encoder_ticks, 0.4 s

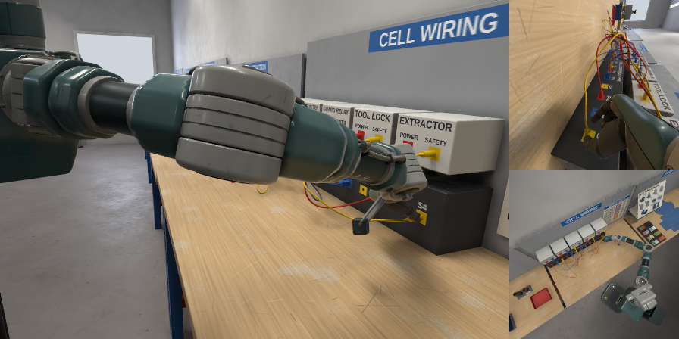R joints 83 78 -100 80 145 -23 -127, 631 -451 76, 74 -26 -62, 34 94 1, 15, tips 15 26 124, 15 68 125, 6 44 74, -10 40 66, -22 39 60. Torso joints 615. Base. Camera -30 -745 339, 62 74 -25, 77 -64 1
2993,2931,913,2964,3703,1783,602,15,15,26,124,15,68,125,6,44,74,-10,40,66,-22,39,60,615,0,0,2048

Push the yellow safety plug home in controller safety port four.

2966,2912,933,2924,3737,1770,564,15,16,25,124,15,68,125,6,44,74,-10,40,66,-21,39,60,615,0,0,2048
